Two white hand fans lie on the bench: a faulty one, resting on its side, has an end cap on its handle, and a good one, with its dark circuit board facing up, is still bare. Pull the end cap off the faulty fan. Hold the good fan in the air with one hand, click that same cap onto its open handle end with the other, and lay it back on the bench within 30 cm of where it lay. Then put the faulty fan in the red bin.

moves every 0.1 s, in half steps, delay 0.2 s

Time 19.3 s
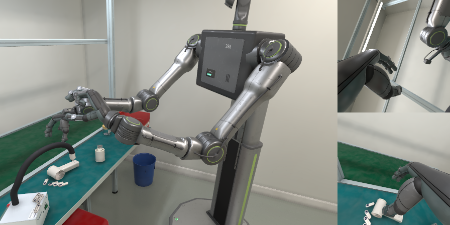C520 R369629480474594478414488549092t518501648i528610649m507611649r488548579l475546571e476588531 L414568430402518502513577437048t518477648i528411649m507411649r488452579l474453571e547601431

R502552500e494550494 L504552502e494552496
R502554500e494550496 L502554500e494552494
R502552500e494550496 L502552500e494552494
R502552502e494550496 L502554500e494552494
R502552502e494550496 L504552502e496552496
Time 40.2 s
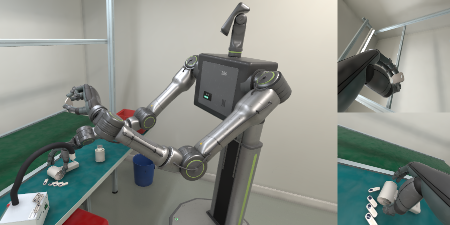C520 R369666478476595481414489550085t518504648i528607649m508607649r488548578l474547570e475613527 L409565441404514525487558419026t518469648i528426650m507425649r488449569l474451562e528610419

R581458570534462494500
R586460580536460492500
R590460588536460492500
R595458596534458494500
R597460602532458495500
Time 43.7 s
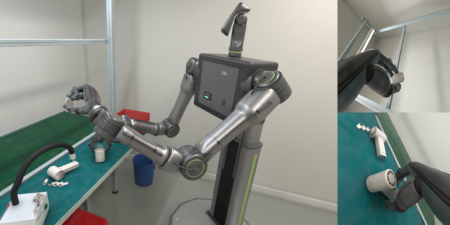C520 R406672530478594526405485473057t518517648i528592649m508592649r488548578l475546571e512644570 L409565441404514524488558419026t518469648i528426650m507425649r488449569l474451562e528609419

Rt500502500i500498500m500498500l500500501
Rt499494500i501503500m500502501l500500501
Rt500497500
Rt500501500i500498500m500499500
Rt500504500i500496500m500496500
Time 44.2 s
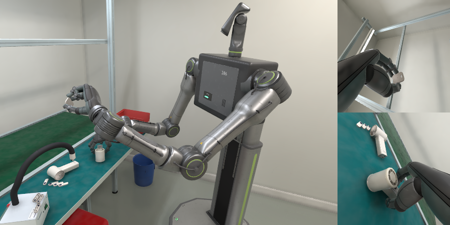C520 R406673531478594526405485473051t518522648i528590649m508590649r489548578l474546571e512644570 L409565441404514525488558419026t518469648i528425649m507425649r488449569l474451562e528609419

hold
Rt500504500i500495500m500496500
Rt500503500i500496500m500496500
Rt500503500i500496500m500496500
Rt500503500i500496500m500496500
Rt500503500i500496500m500496500
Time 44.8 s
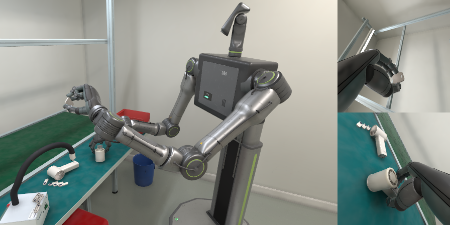C520 R406673531478594526405485473040t518526648i528584649m508585649r489548578l474546571e512644570 L409565441404514525488558419026t518469648i528425649m507425649r488449569l474451562e528609419

Rt500503500i500496500m500496500
Rt499503500i500496500m500496500
Rt499504500i500496500m500496500
Ri500496500m500495500
Rt500504500i500496500m500501500
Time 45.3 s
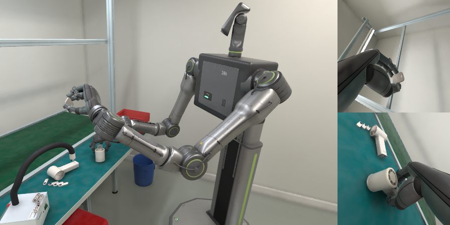C520 R406673531478594526405485473030t518530648i528578649m507579649r489548578l474546571e512644570 L409565441404514525488558419026t518469648i528425649m507425649r488449569l474451562e528609419

Rt501505499i500498499m500498499
Rt502520494i499492497m500491496r500500497l501501498
Rt503532489i497485495m499484494l501501497
R502494500t504535486i497483494m499482492r500500496
R502482498i497482494r500500496l501500497 L502496504500502496500
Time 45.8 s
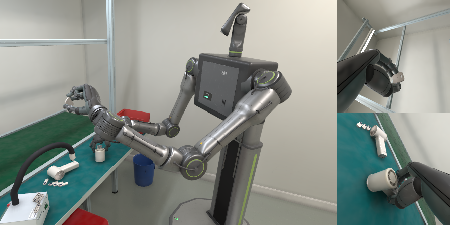C520 R406673531478594526405485473025t518533648i529576649m508577649r489548578l475547570e512644570 L409565441404514525488558419026t518469648i528425649m507425649r488449569l474451562e528609419

R502468498t504535486l501500497 L498494510500504490500
R500450496500496504500r499500497 L495490518499508482500
R498440492502490506500r499500497l500500497 L493488524499510478500
R493434486504478510500 L493490524497510474500
R489436478505470516500r500501497l500500497 L493490522497508474500
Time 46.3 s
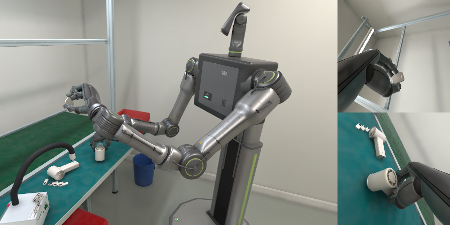C520 R406670531477594526405485472023t518535647i528575649m508576648r489548572l475547566e512644570 L409565443405518526488558419026t518469648i528425649m507425649r488449569l474451562e526608418

R489440473507462520500 L493490520497506474500
R489444471509458524500 L495492516499506476500
R491446470509458526500r500501498l500501499 L497492514499504478500t500494499i499505499m500502499
R493448470509458526500 L497494512499504478500
R495450468509458528500 L497494512499504478500
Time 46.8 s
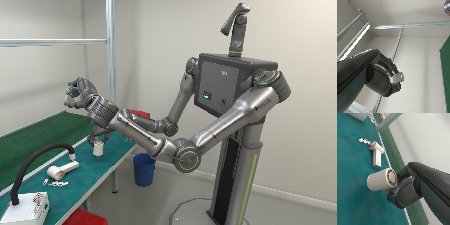C520 R403658527463590524414477454023t518535647i528575649m508576648r488548569l475547562e510644573 L407564447411534531494558419026t518469648i528425649m507425649r488449569l474451562e521601418

R496450468511458527500t503534487m499483493r499502499l500501499 L495496514499504478500
R498450466511460529500 L495494514499504478500
R500448466511460531500 L493496514499502476500
R504448464511462531500 L493494512499502474500
R506448464512462533500 L493496514499502470500
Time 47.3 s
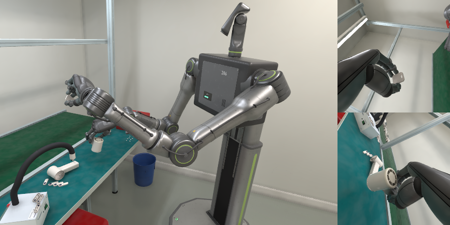C520 R400648520442579517436468430023t518535648i528575649m508576648r488550567l474549561e511644576 L405565450418547533500558419026t518469648i528426649m507426649r488449569l474451562e517595418

R506448464514462533500 L493496514500504468500
R508448464514462533500 L495498516500504466500
R510448463514464533500 L495496516500502464500
R512448461514466533500 L495496516500502460500
R514450459514466535500 L495496518500500458500
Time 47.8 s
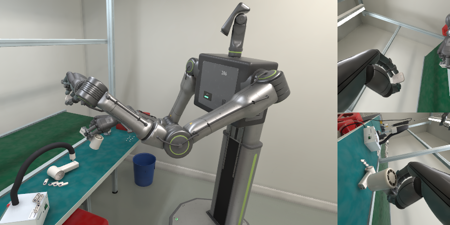C520 R399639513424565507461464415023t518535648i528575649m508576648r488551567l474549561e512644578 L404565453428561534509557418026t518469648i528426649m507426649r488449569l474451562e512587419

R514450459516466535500 L497496520500500456500
R516450459516466537500 L499496522498500454500
R516450459516468537500 L503494522498500452500
R518452459514468537500 L505494524496498452500t501492498r500500499
R520452457514470537500 L507494526496496452500t501491498i499506498m500502499l500499499
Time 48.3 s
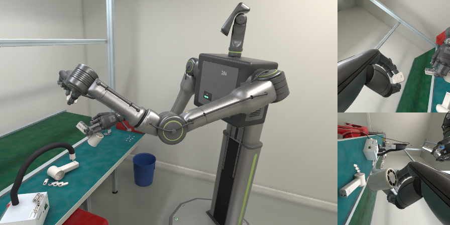C520 R401628504410543492493469405023t518535648i528575649m508576648r488551567l474549561e512644579 L403566457451580535525552418026t518469648i528426649m507426649r488449569l474451562e506574421

R524454457514470539500 L509496530494496452500t501492498i499505498r500500498
R526454457514470539500 L513496531494496452500t501491498i499506498
R528456457514470541500 L516498533492494454500m500503499
R530456457512470541500 L518500533492494458500
R532458456510472542500 L519502531490494462500t502492499
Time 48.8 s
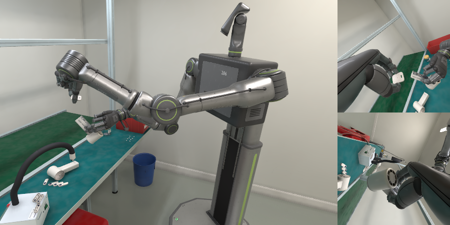C520 R404618495405520477520481404023t518535648i528575649m508576648r488551567l474549561e511643578 L404566462479592532541538417026t518469648i528426649m507425649r488449567l474450561e500559426

R534458456508472542500 L521504527491496468500t502491498r499499499
R536458458508474542500 L519506521493496476500t502492499m500502500
R536458460506476540500t502535486 L517510517495498482500t501493499i499505499
R534460466504478538500 L513510513495498488500r500501501
R531462471502480534500 L510510510l501501501
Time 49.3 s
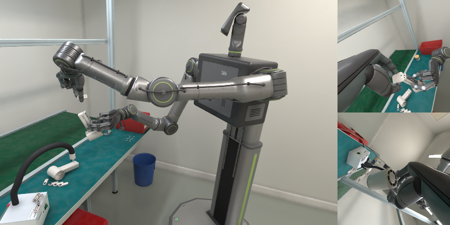C520 R410609486409496460540496409023t518535648i528575649m508576648r488551567l474549561e510643577 L408568468502596527552522417026t518469648i528426649m507426649r488449567l474450561e497547432

R527466477499484530500 L510510506
R525468481499488526500 L510510504
R521472485499490522500 L508508502
R517476487499492518500 L508506500
R512484491499494512500
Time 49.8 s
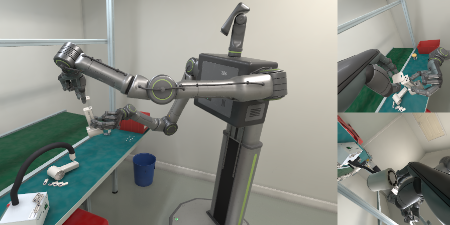C520 R416602481417478449550507414023t518535647i528575649m508576648r488551567l474549561e509643575 L409570470507597525554517417026t518469648i528425649m507426649r488450568l474451562e497546434

R508490496
hold
hold
L508498500
hold
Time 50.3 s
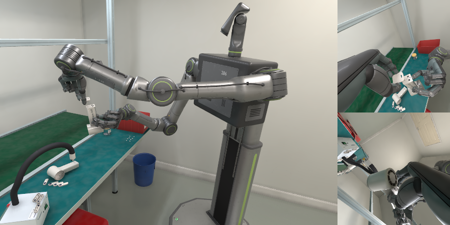C520 R418598479421470446553512416023t518535647i528575649m508576648r488551567l474549561e509643574 L409571470507597525554517417026t518469648i528425649m507426649r488450568l474451562e497547434

hold
L510502504500498500500
L512508505
L516512509498496500500
L519512511
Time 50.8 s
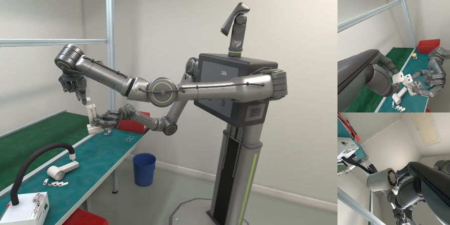C520 R418598479421470446553512416023t518535647i528575649m508576648r488551567l474549561e509643574 L410571470507597525554517418026t518469648i528425649m507426649r488450568l474451562e497548434

L523512513496496502500
L523512513496496502500t501492498
L521518513t500493498
L519524511498498502500t501492498
L512524509t501491498m500503498
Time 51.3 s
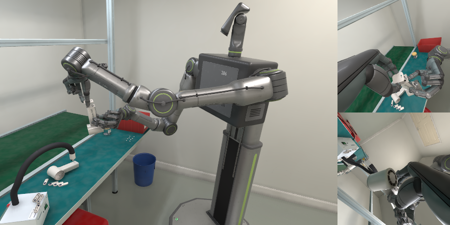C520 R418598479421470446553512416023t518535647i528575649m508576648r488551567l474549561e509643574 L412574473506597523556516419026t518469648i528425649m507425649r488450568l474451562e498557435

L510522506t501493499m500502499
hold
L506506500
hold
hold
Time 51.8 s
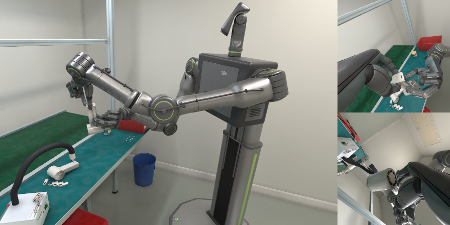C520 R418598479421470446553512416023t518535647i528575649m508576648r488551567l474549561e509643574 L414579474505597522556516419026t518469648i528425649m507425649r488450568l474451562e500564436

hold
hold
hold
L506498498
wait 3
Lt501495499i500503499
Lt500498500i500501500m500501500
Lt500501500i500499500m500499500
hold
Lt500501500i500499500m500499500
Lt500501500i500499500m500499500
L504498500t500503500i500497500m500497500
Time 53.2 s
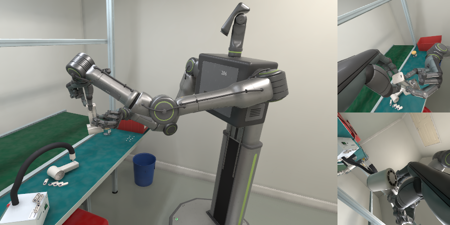C520 R418598479422470446553512416023t517535647i528575649m508576648r488551567l474549561e509643574 L414579474505597522556516419029t517470648i528424650m507424649r488450568l474451562e500565436

Lt500506500i500492500m500491500r500501502l500501502
L504498500t500504500r500502505l500502504
Lt500501500r500501504
Lm500499500r500503505l501502504
Lt501498500r500502504l501502503
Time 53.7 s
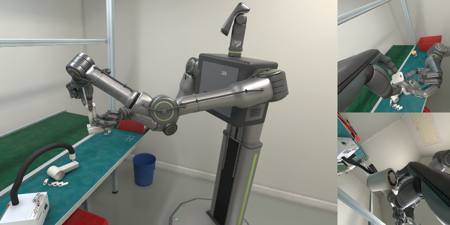C520 R418598479421470446553512416023t517535647i528575649m508576649r488551567l474549561e509643574 L414579474505597522556516419040t517475648i528417650m507417649r488451570l474452563e500565436

Lr500502504l501501503
L508498500500504502500
L510496502500510502500r500499502l501500502
L512496501498514504500l500499502
L512496501498516504500r500499502
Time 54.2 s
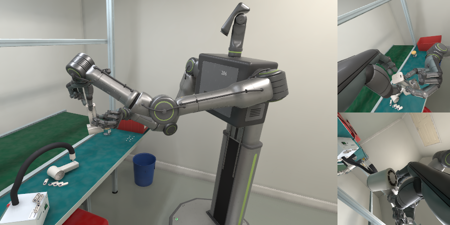C520 R418598479421470446553512416023t517535647i528575649m508576649r488551567l474549561e509643574 L414579474505597522556516418040t518473648i528415650m507415649r488454576l475455569e500565436

L514496501498516504500l500499501
L514496501498516504500
hold
L508496502500508502500
L506498500
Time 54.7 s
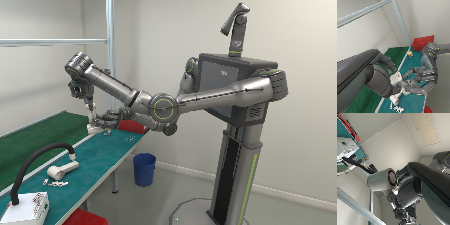C520 R418598479421470446553512416023t517535647i528575649m508576649r488551567l474549561e509643574 L416579474504598521546516413040t518473648i528415650m507415649r488452579l474454571e499563436

L506498500
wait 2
Lt500496500i500505500m500504500
L504496500t500495500i500507500m500505500
Lt500495500i500507500m500505500
Lt500496500i500507499m500505500
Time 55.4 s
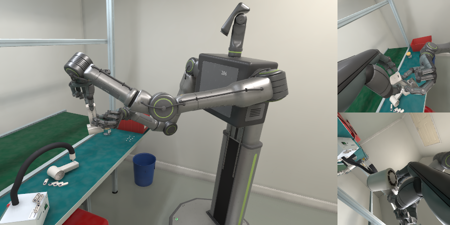C520 R418598479421470446553512416023t517535647i528575649m508576649r488551567l474549561e509643574 L416579475504598521544517412039t518473648i528416650m507416649r488452579l474454571e499562436

Lt500496500i500507499m500505500
Lt500499500i500502500m500501500
Lt501486496i499507498m500505497r500500498l500500499
Lt502472491i498513496m500511495r500500496l501500497
Lt504462485i497519493m499517492
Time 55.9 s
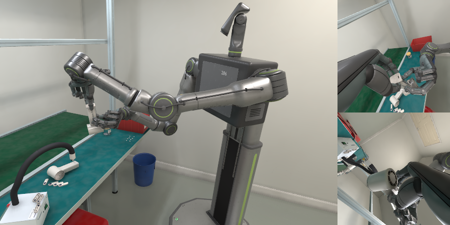C520 R418598479421470446553512416023t517535647i528575649m508576649r488551567l474549561e509643574 L416578475504598521544517412028t518469649i529424650m507422650r488452579l474454571e499562436

Lt504464486r500500496l501499497
Lt503472491i497515495m499513495r500500498
Lt501491498i499505499m500504499r500500501l500500501
Lt500501500i500499500m501500500
Lt500501500m501499500
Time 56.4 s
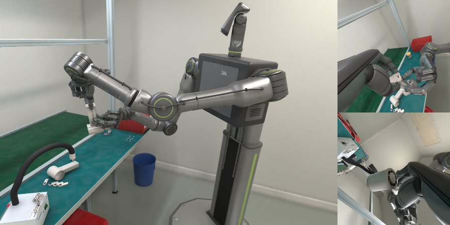C520 R418598479421470446553512416023t517535647i528575649m508576649r488551567l474549561e509643574 L416578475504598521544517412025t518466648i529424650m507423648r488452574l475453567e499562436

Lt500501500i500499500m500499500
Li500499500m500499500
Lt500502500i500497500m500497500
Lt500503500i500497500m500496500
Lm500498500
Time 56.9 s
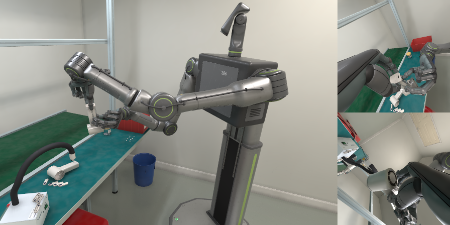C520 R418598479421470446553512416023t517535647i528575649m508576649r488551567l474549561e509643574 L416578475504598521544517412030t518469648i529422650m508421649r488453576l475453568e499562436

Lt500501500i500497500r500500501l500500501
L504498500502498500500t500499500r500500502l500500502
Lt500499500i500499499r500500502
L504496500502496498500r500500502
hold
L506496500500496500500
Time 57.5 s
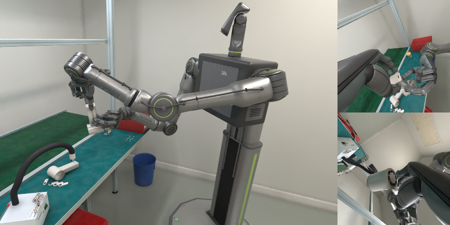C520 R418598479421470446553512416023t517535647i528575649m508576649r488551567l474549561e509643574 L416578475504598521544517412036t518471648i529417650m508418649r488453577l474453570e499562436

hold
hold
hold
hold
Lt500498500i500501500m500501500
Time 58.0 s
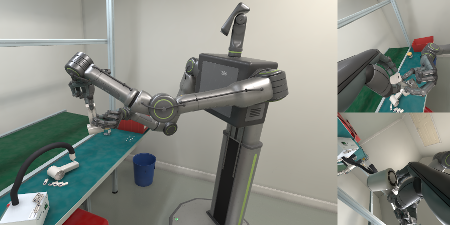C520 R418598479421470446553512416023t517535647i528575649m508576649r488551567l474549561e509643574 L416578475504598521547517413035t518471648i529418649m508418649r488453578l474453570e499563436

Lt500495500i500504500m500505500
hold
Lt500495500i500504500m500505500
Lt500501500i500504500m500499500
hold
Lt500491498m500504499
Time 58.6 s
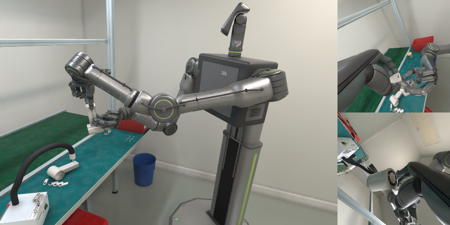C520 R418598479421470446553512416023t517535647i528575649m508576649r488551567l474549561e509643574 L416578475504598521547517413029t518468648i529422649m508421649r488453578l474453570e499563436

Lt502475493i498507498m499512496r500499497l501500498
Lt504463487i497514495m499517493r500500496l501499497
Lt504463485i497517494m499518492
Li498518493m499519492r500500497l501499497
Li498518494r500500497l500500497
